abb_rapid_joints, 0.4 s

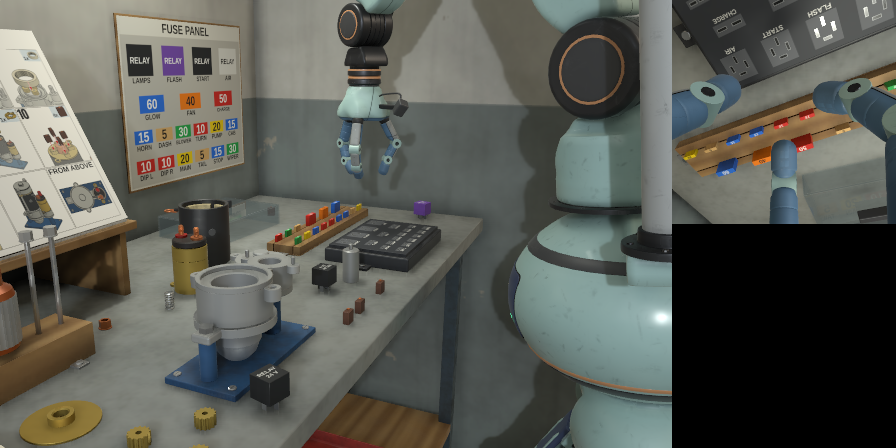R joints 25 20 115 5 38 -66, 384 -184 145, 0 0 -100, 80 60 0, 47, tips 0 -38 147, 25 14 147, -25 14 147. Torso joints 282. Base. Camera -36 836 329, 41 -88 -26, -91 -42 0
MoveAbsJ [24.9,20.1,114.8,5.0,38.4,-65.8], vmax, fine, tool0;
g_MoveTo 47.0;
Set_thumb [0.0,-37.5,146.6];
Set_index [24.7,14.3,146.8];
Set_middle [-24.6,14.2,146.8];
Set_torso [281.8];
Set_base [0.0,0.0,0.0];

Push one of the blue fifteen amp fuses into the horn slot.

MoveAbsJ [21.5,25.0,110.8,4.4,36.9,-45.4], vmax, fine, tool0;
g_MoveTo 21.6;
Set_thumb [0.0,-17.9,146.6];
Set_index [15.7,8.9,146.9];
Set_middle [-16.3,9.4,146.9];
